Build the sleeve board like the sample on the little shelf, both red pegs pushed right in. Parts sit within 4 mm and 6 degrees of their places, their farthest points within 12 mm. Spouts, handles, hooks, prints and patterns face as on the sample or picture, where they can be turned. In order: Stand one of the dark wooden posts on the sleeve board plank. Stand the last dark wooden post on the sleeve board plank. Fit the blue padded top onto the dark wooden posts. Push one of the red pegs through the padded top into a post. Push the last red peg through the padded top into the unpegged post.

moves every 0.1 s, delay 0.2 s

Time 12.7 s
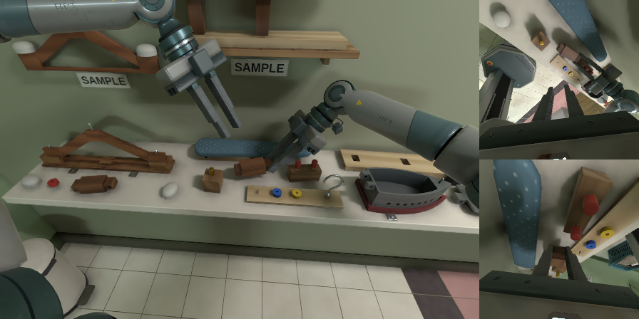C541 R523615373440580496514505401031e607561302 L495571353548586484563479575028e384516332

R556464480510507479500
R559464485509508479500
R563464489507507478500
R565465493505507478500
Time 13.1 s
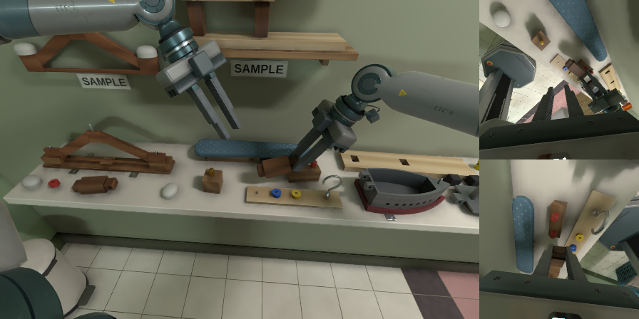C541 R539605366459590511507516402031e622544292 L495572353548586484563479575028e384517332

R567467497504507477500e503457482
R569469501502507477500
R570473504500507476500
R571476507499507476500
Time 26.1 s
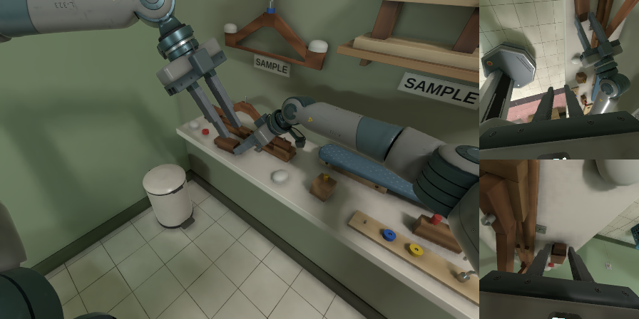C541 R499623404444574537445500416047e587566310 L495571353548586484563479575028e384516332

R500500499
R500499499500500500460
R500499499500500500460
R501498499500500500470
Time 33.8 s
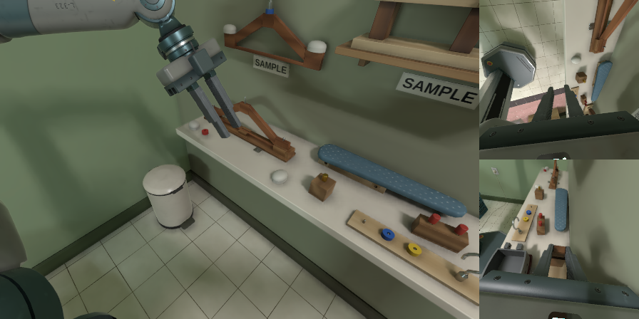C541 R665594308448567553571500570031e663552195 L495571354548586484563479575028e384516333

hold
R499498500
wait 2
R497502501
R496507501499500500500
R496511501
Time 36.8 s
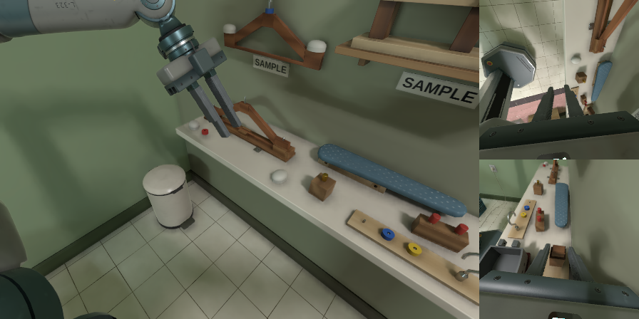C541 R664602309448568553572501570047e663554196 L495571354548586484563480575028e384516333

R503478495
R492471502504502502500
R477470512508503503500
R461478525510503503500
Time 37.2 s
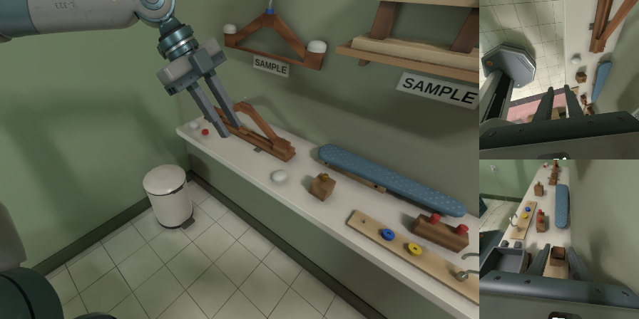C541 R664598308448568552572501570047e663554195 L495571354548586484563479575028e384516333

R452488534510503502537e500499503
R448498540508502501500e502499513
R447505542507501500500e502497520
R447508542505500499500
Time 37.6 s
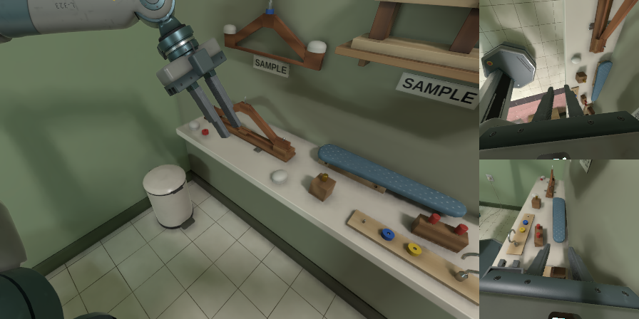C541 R653591316449561560574496567047e662553194 L495571354548586484563479575028e384516333

R448510542504499497500
R448511542503499496500
R449513542502499495500
R450514543501498495500
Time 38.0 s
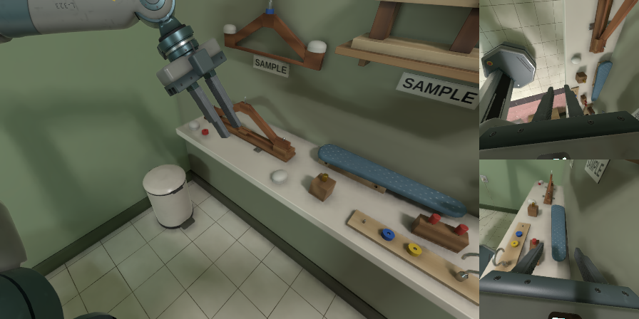C541 R637594330450559563574491567084e663552200 L495571354548586484563479575028e384516333

R451514543501498494500
R453516544500497493500
R454518544499497492500e491487562
R456520545499497492500
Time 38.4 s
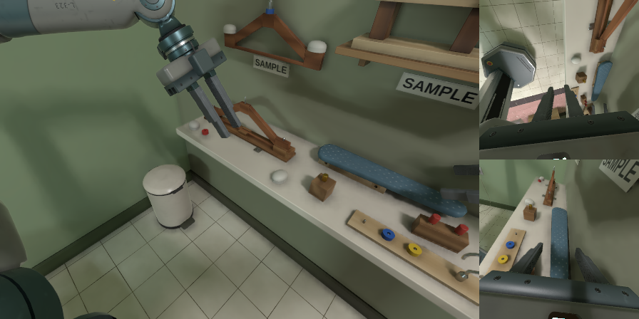C541 R621599344452561563572486568084e663551214 L495571354548586484563479575028e384516333

R459523544498497492500
R465522539498497492500
R472520532498497493500
R482513520
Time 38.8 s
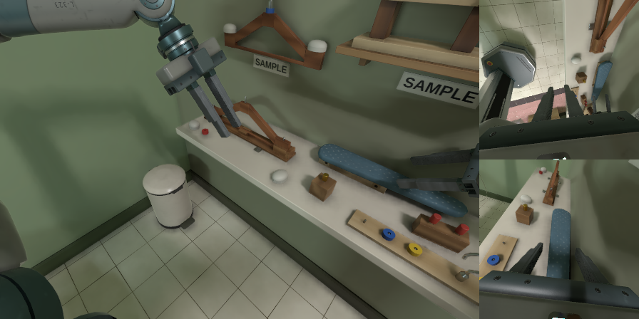C541 R607606358455566560568482571084e660547234 L495571354548586484563479575028e384516332

R491506510
hold
hold
hold
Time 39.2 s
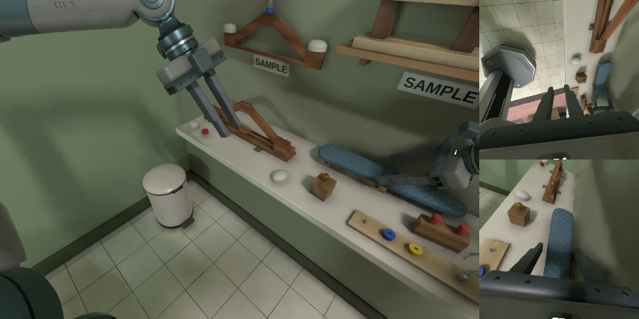C541 R601610365457569558565479573084e656545246 L495571354548586484563479575028e384516332

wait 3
R500500499
hold
hold
R499506501
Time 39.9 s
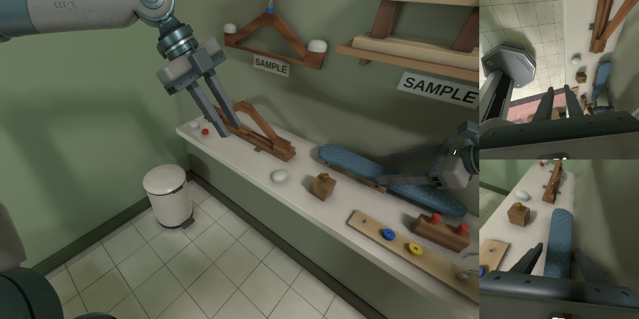C541 R601610365457569558565479573084e656545246 L495571354548586484563479575028e384516332

R498513503
R497519505
R498520506
R498517505
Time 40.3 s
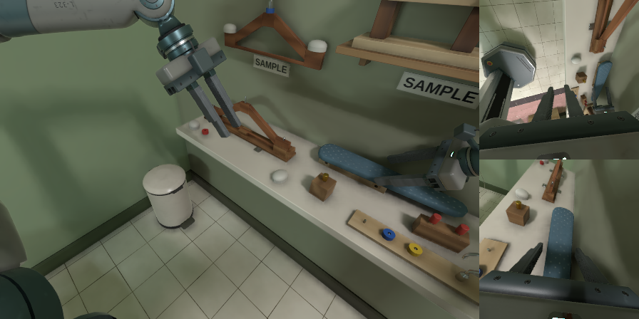C541 R601613366457569558565479573084e656546247 L495571354548586484563479575028e384516332

R498512504
hold
hold
hold
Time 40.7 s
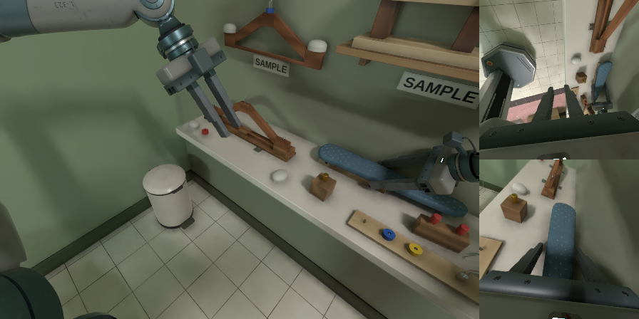C541 R600618368457569558565479573084e655549250 L495571354548586484563479575028e384516332

R500499499500500500460
R500499499500500500460
R500499499500500500460
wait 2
R500499499500500500460
R499500499500500500490
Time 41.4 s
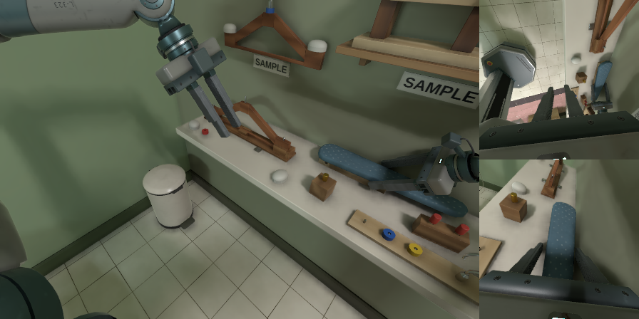C541 R600619368457569558565479573079e655550250 L495571354548586484563479575028e384516332

R499500499499500500490
R499499499499500500490
R499496498
R498492497
R497485497
R497480496
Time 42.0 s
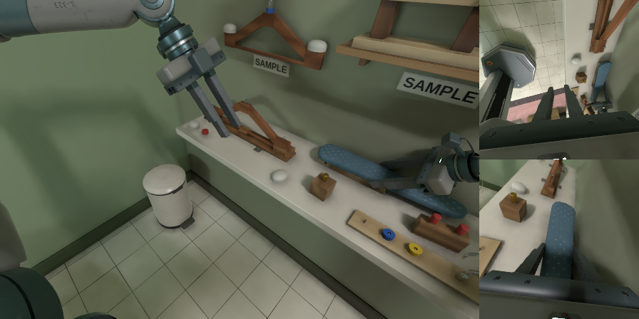C541 R600619368457569558565479573071e655550250 L495571354548586484563479575028e384516332

R498482498
R499487497
hold
R499496499502500501500
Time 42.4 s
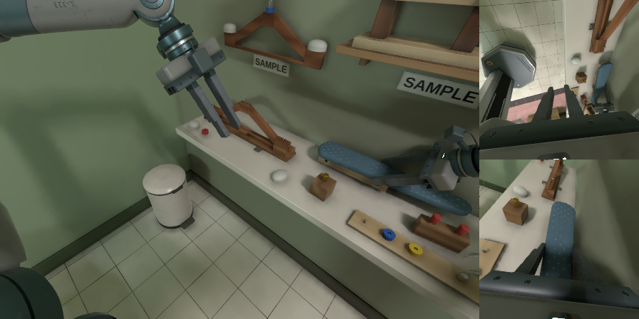C541 R600614367458570557565480573071e655547250 L495571353548586484563479575028e384516332

hold
hold
hold
R499488486502501501500
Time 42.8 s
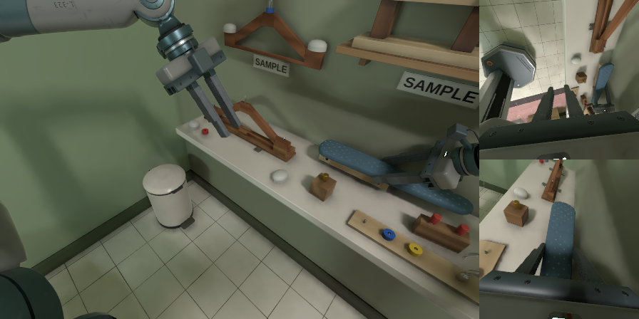C541 R600613367457569558565479573071e655546249 L495571354548586484563479575028e384516332

R499478472
R499468459503501501500
R500462452504500502500
R500461450
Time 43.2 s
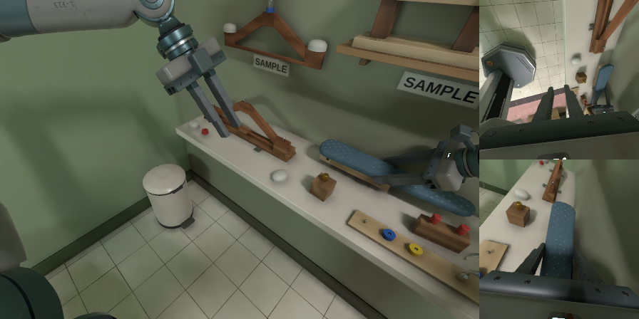C541 R599611364457569559566479572071e656545245 L495571353548586484563480575028e384516332

R502461449e510489449
R502461449
R502462449
R502462448499498500500
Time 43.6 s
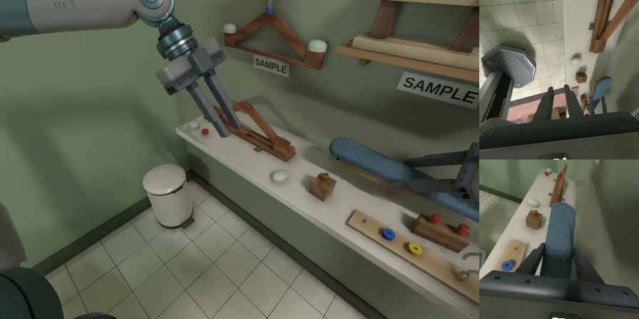C541 R600600349457566561566477571071e660541230 L495571354548586484563479575028e384516332

R503464449
R504468454498497499500
R503474462498497499500
R502483475498498500500
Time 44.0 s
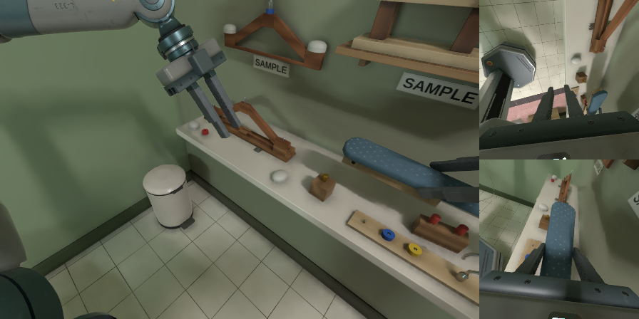C541 R601589333457567560566478572071e662539213 L495571354548586484563479575028e384516333

R501490486
hold
hold
R499498499
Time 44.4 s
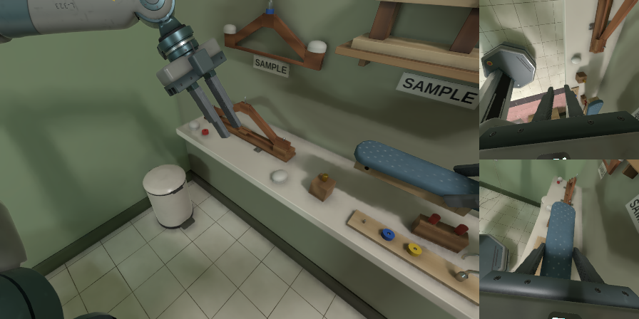C541 R602582324456569558564479574071e662539205 L495571354548586484563479575028e384516333

hold
B498497498
B492490490
B484480478
B475469467
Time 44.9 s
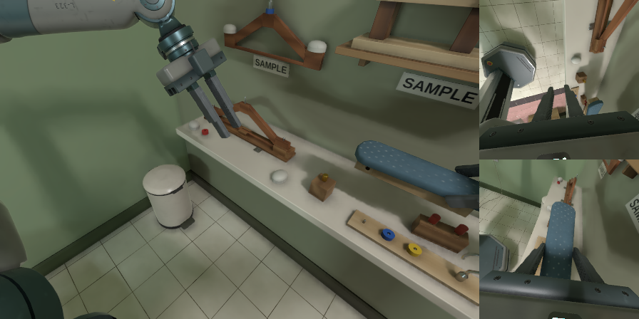C541 R602582323456569557564479574071e662539205 L495571354548586484563479575028e384516332

B467460458
B461454451
B458451446
B458450445
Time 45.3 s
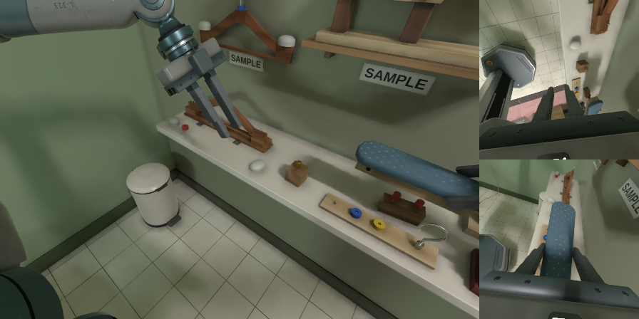C541 R602582322456569557564479574071e663539203 L495571353548586484563479575028e384516331

B460452447
B463456451
B468462458
B476470468
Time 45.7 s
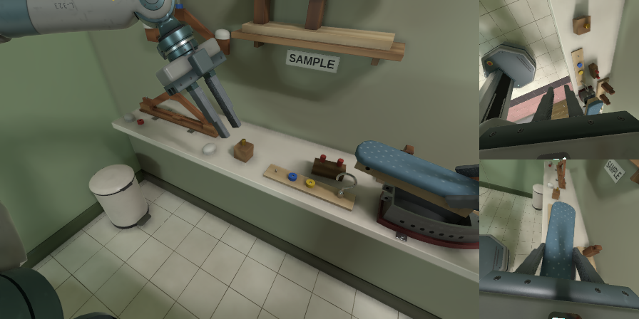C541 R602582323455569557564479574071e663540200 L495571354547587484563479575028e386516332

B485481479
B493492491
hold
hold
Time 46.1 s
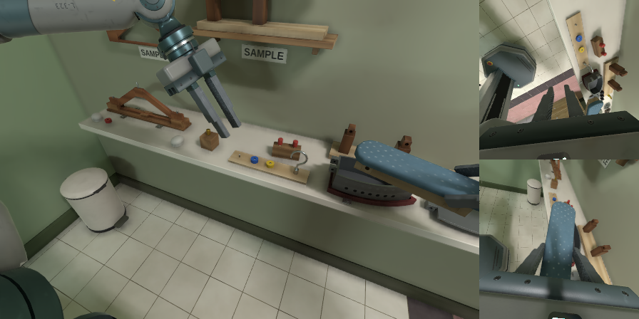C540 R602582324455568558564479574071e661539207 L494571354547587484563479575028e383517334

hold
hold
hold
hold
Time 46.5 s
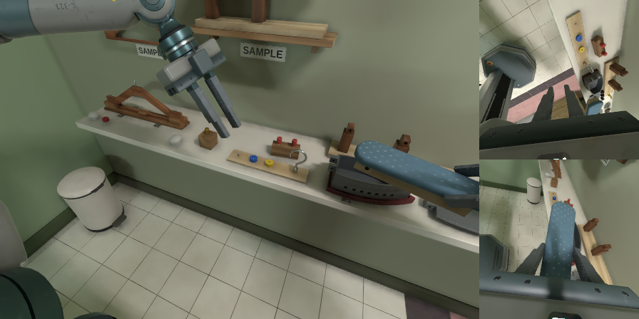C541 R602582323456569557564479574071e663539205 L495572354548586484563480575028e384516332

hold
hold
R504497516
R510496533500501500500
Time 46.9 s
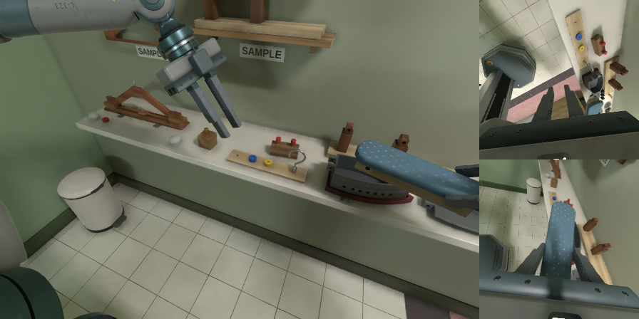C541 R602582323456569557564479574071e662539205 L495571354548586484563479575028e384516333

R516495551
R518496560
R518496563500501500500
R517496564e489492561
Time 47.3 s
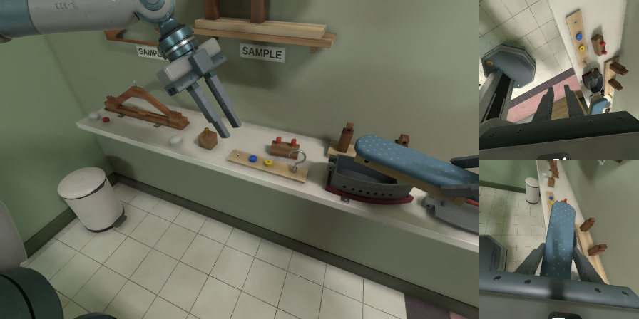C541 R605582332456569557564480574071e662538213 L495571354548586484563479575028e384516333

R516496563500499500500
R516496564500497500500
R515497564500493500500
R515498564501491500500
